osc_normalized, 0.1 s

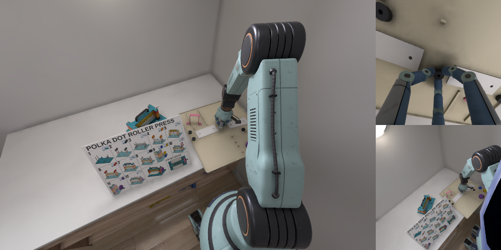R 409 -224 25, 0 0 -100, 26 96 0, 17, tips 0 -16 146, 14 8 147, -15 8 148. Base. Head -26 54. Camera 37 178 732, 52 -25 -81, -44 -90 0

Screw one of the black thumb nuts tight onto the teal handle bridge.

[0.022, 0.032, 0.083, 0.000, 0.000, 0.067, 0.97, 0.000, 0.000, 0.000, 0.000, 0.000, 0.000, 0.000, 0.000, 0.000, 0.000, 0.000, 0.000, 0.000, 0.000]
